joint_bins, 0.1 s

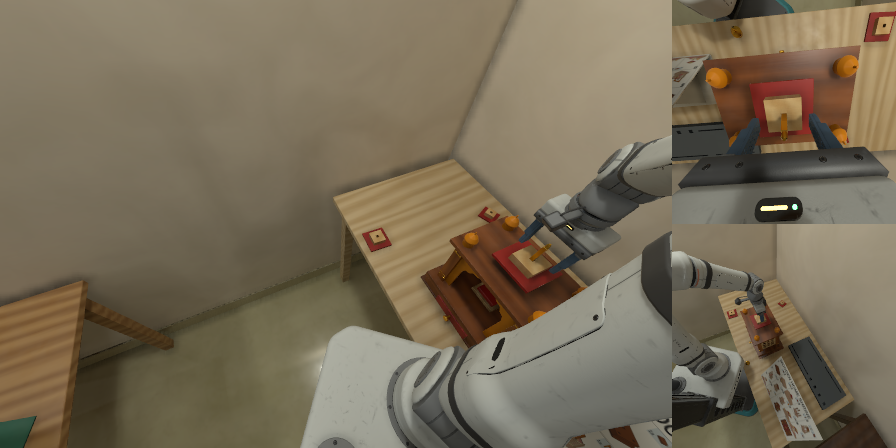R joints 29 3 127 0 50 23, 380 -177 335, 0 0 -100, 78 62 0, 70. Torso joints 537. Base. Camera -5 169 819, 57 15 -81, 26 -97 0

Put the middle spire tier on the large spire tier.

126 124 123 128 137 130 162 128 128 128 128
